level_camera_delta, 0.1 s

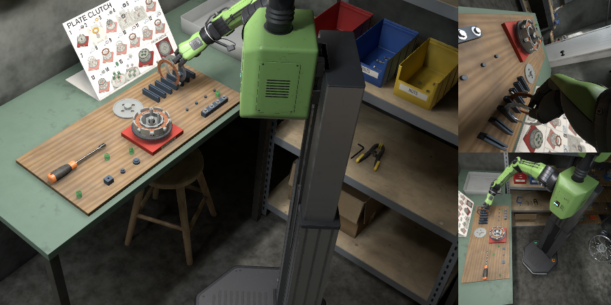R -124 1345 1888, -45 79 41, -69 -1 -73, 0, tips 15 41 123, 23 52 124, 5 53 124, -10 41 58. Base. Camera 2317, 3 69 73, 100 -4 0

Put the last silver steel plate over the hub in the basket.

R500495500501495500500t503519492i498492497m500491495r500500499 B500500500
